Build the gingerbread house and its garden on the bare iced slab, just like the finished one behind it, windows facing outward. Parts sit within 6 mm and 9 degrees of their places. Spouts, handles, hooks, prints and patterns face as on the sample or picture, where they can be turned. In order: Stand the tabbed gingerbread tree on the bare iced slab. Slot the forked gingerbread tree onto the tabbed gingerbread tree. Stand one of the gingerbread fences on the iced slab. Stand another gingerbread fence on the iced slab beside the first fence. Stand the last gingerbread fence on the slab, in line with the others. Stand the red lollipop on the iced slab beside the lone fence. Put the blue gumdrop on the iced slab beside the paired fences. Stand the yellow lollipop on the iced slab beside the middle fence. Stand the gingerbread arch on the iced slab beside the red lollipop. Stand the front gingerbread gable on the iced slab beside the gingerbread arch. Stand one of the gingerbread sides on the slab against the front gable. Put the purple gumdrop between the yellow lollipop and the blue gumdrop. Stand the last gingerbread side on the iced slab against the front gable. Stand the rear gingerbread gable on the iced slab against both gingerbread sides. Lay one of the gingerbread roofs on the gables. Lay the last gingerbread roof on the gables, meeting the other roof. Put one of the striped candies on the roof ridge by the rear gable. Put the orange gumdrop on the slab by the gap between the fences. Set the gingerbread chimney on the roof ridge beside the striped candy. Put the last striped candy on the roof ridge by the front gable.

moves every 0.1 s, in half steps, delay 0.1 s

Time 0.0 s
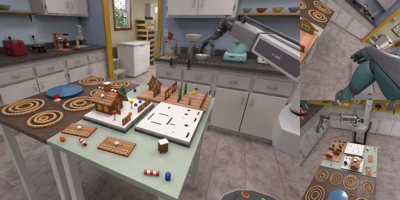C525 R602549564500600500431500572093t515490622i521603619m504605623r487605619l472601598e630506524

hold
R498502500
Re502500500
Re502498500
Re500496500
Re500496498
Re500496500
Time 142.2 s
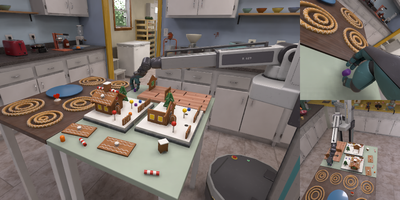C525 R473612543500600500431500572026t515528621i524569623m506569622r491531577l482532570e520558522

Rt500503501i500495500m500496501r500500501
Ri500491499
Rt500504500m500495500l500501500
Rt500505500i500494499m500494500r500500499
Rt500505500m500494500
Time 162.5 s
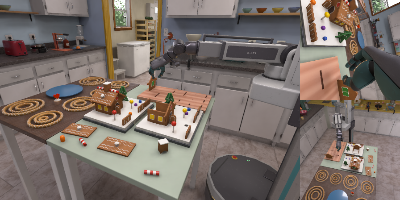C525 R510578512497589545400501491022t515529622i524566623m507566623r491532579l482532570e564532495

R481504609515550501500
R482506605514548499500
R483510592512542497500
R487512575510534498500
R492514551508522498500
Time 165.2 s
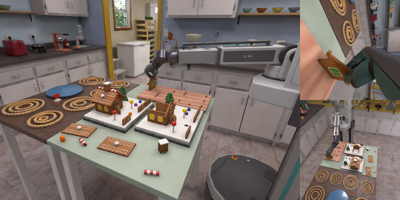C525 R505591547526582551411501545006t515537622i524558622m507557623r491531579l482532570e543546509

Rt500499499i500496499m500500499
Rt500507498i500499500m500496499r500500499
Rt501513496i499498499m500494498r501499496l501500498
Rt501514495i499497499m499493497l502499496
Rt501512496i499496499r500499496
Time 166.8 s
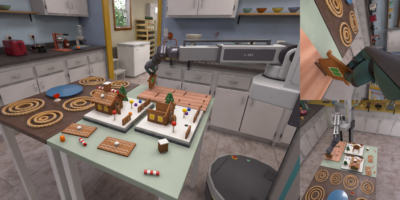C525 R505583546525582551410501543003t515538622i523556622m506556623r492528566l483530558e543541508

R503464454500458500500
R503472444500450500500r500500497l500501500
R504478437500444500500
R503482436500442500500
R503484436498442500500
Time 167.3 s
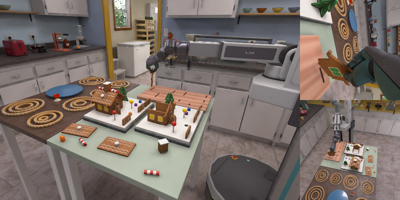C525 R505575532502581558400501502003t515538622i523556622m506556623r492528564l483531557e555533504

R501484436498442500500
R501486436498440500500
R502486438498440500500
R502488438498442500500
R502490440498442500500
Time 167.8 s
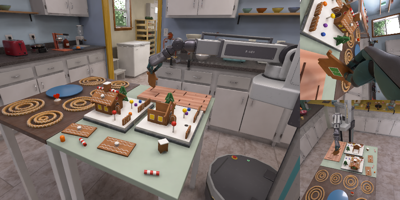C525 R504571514472581551413501451003t515538622i523556622m506556623r492528564l483532557e565530502

R502490440498440499500
R500490440498440499500
R500492440498442499500
R500492440498440499500
R500492440498440500500
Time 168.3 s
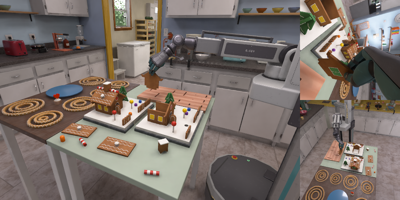C525 R504569497451582531450502414003t515538622i523556622m506556623r492528564l483532557e565527504

R498492441498442500500
R498492441498442499500
R496494441498440499500
R496494441498440499500
R496496439500440498500
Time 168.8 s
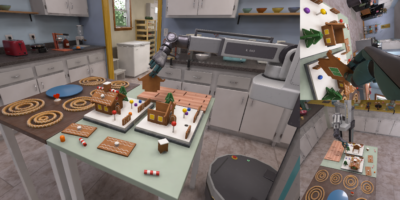C525 R503567479442582501501502400003t515538622i523556622m506556623r492528564l483532557e555526504

R496496439500440498500
R496496441500440498500
R494496442498442499500
R494498440500440498500
R494500440500440498500
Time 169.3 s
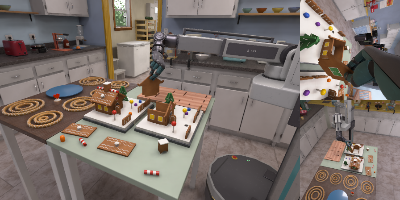C525 R503566460452582469556502417003t515538622i523556622m506556623r492528564l483532557e534524496

R494500440500442498500t501511496m499492496
R495500444500446498500
R494502450500452498500
R495508462500464498500
R496512476500476500500
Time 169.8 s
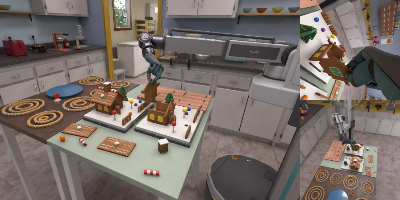C525 R502567446470582452586502449003t515538622i523556622m506555623r492528564l483532557e518524484

R500510490500486500500
R500504498
R500500502
hold
hold
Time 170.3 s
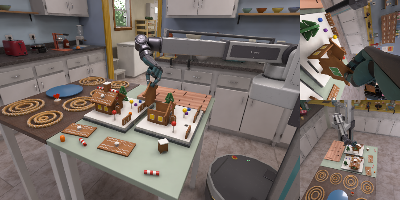C525 R502569443474582450590502457003t515538622i523556622m506555623r492528564l483532557e514526480

R500518502505498503500
R500540502507496504500
R500556502505498505500
R500558502
R501548504
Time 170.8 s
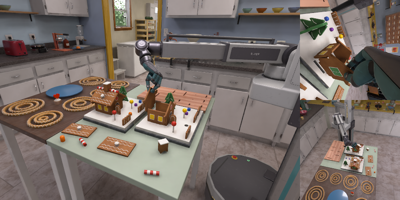C525 R502578443473583452591506458003t515538622i523556622m506555623r492528564l483532557e514531478

R501532504
R501514504
R500504502
hold
hold
R503504495
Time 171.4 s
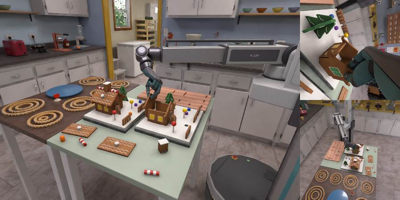C525 R502584443472583452591506458003t515538622i523556622m506555623r492528564l483532557e514538478

R504510489
R502510491
R501506498
R502502501
R502502501
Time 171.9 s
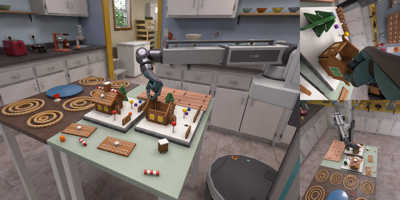C525 R502586441472583452591506458003t515538622i523556621m506555623r492528564l483532557e515540476

R502504501
R502506501
R500506502
R499508502
hold
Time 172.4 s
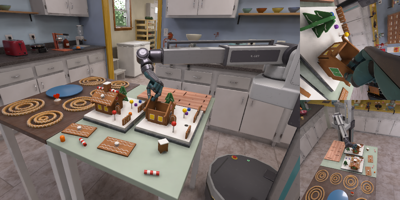C525 R503586441472583452591506458002t514538622i523556621m506555622r492528564l483532557e515540476

hold
R499502502500500498500
R497494505499500496500
R494494508499500496500
R494494508499500494500
R496494507
hold
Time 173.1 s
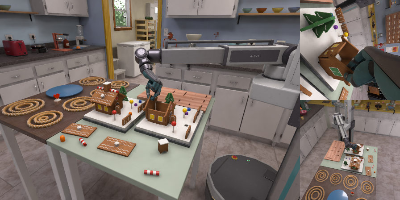C525 R502586441475584452591503458003t515538622i523556621m506555622r492528564l483532557e513540477

hold
hold
R505498503501500504500
R509498504502502508500
R509498502502502508500
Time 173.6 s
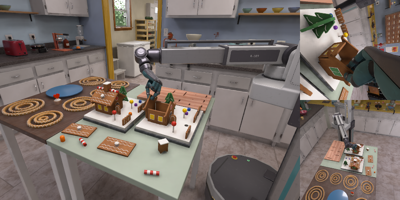C525 R502585442474584452591504458003t515538622i523556621m506555622r492528564l483532557e513540477

R504502501
R502504501
R502502501
R502502501
R502502501
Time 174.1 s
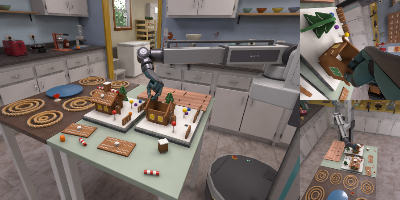C525 R503586442471583453590507457003t515538622i523556621m506555622r492528564l483532557e516539477

R502502501
R501504504
hold
hold
R500498502
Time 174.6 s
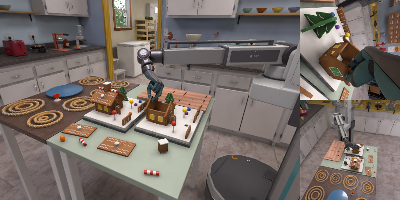C525 R503587442471583453590507457003t515538622i523556621m506555622r492528564l483532557e517540477

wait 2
R499502502
R499506502
R499508504
R501510504t500508497i500498499m500495497
Rt500503499i500499500m500498499r500500499
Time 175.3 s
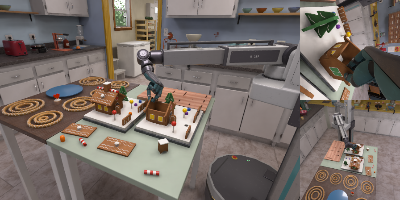C525 R503589442471583453590507457003t515538622i523556621m506555622r492528564l483532557e516542477

R500500502t500499500i500501500m500501500r500500501
Rr499500500
Rt500499500i500501500m500501500r500500499
Ri500501500m500501500r500500499
Rt500497500i500503501m500503500r500500501
Rt500494499i500506501m500507500r500500503l500499504
Rt500493499i500508501m500508500r499501506l500500508
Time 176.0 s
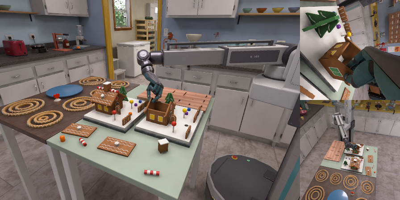C525 R503589442471583453590507457009t515534623i523559622m506558623r492528565l483532557e516542477

Rl500500505
Rt500498500r499502508l500501508
Rr500502506l500501505
Rr500502506
Rl500501502
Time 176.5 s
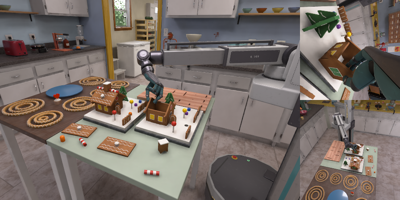C525 R503589442471583453590507457022t514529622i523566623m506566623r491530575l482532566e516542477

R500486502l500501504
R500470502
R501456504
R501450504l500500501
R499456502
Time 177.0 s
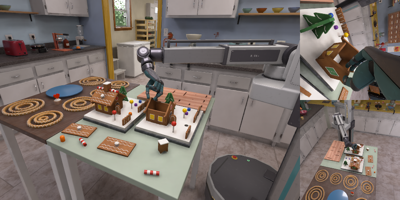C525 R503582442471583453590507457022t515529622i523566623m506566623r492532578l482533570e516535477

R499468502
R500482502
hold
hold
hold
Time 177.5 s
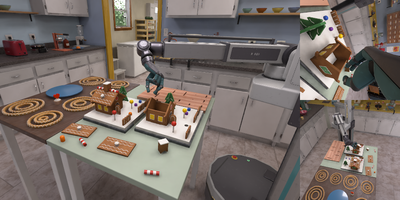C525 R503577442471583453590507457022t515529622i523566623m506566623r492532578l482532570e516531477

hold
B500502500
B499504500
B497507500
B496510500
R500498502 B495513500
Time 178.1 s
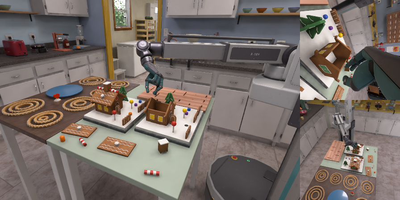C525 R502577440471583453590507457022t515529622i523566623m506566623r492532578l482532570e515532475

B495515500
B494518500
B493520500
B491523499
B490526499
